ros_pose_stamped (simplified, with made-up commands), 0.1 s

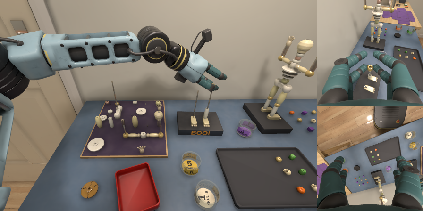R 381 -281 298, 0 0 -100, 0 100 0, 112, tips 19 -66 131, 19 66 131, -19 66 131, -19 -66 131. L 574 8 188, 50 -69 -52, -81 -58 0, 11, tips 19 14 131, 19 -14 131, -19 -14 132, -19 14 132. Base. Head 20 37. Camera 135 29 402, 75 27 -61, 34 -94 0
right_pose: {position: {x: 0.3812, y: -0.2811, z: 0.2978}, orientation: {x: 0.000, y: -1.000, z: 0.000, w: 0.001}}
right_gripper: {position: 0.1117}
right_thumb: {thumb_x: 0.0186, thumb_y: -0.0659, thumb_z: 0.1311}
right_index: {index_x: 0.0186, index_y: 0.0657, index_z: 0.1312}
right_middle: {middle_x: -0.0186, middle_y: 0.0657, middle_z: 0.1312}
right_ring: {ring_x: -0.0186, ring_y: -0.0657, ring_z: 0.1312}
left_pose: {position: {x: 0.5735, y: 0.0084, z: 0.1884}, orientation: {x: 0.775, y: -0.400, z: 0.436, w: 0.223}}
left_gripper: {position: 0.0115}
left_thumb: {thumb_x: 0.0186, thumb_y: 0.0139, thumb_z: 0.1307}
left_index: {index_x: 0.0186, index_y: -0.0137, index_z: 0.1310}
left_middle: {middle_x: -0.0186, middle_y: -0.0142, middle_z: 0.1315}
left_ring: {ring_x: -0.0186, ring_y: 0.0143, ring_z: 0.1317}
base: {forward: 0.0000, left: 0.0000, turn_left: 0.000}
head: {pan: 0.346, tilt: 0.650}

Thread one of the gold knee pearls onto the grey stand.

right_pose: {position: {x: 0.3809, y: -0.2807, z: 0.2981}, orientation: {x: 0.000, y: -1.000, z: 0.000, w: 0.001}}
left_pose: {position: {x: 0.5736, y: 0.0072, z: 0.1838}, orientation: {x: 0.774, y: -0.400, z: 0.436, w: 0.225}}
left_gripper: {position: 0.0112}
left_thumb: {thumb_x: 0.0186, thumb_y: 0.0141, thumb_z: 0.1308}
left_index: {index_x: 0.0186, index_y: -0.0134, index_z: 0.1312}
left_middle: {middle_x: -0.0186, middle_y: -0.0072, middle_z: 0.1285}
left_ring: {ring_x: -0.0186, ring_y: 0.0073, ring_z: 0.1286}
base: {forward: 0.0000, left: -0.0001, turn_left: 0.000}
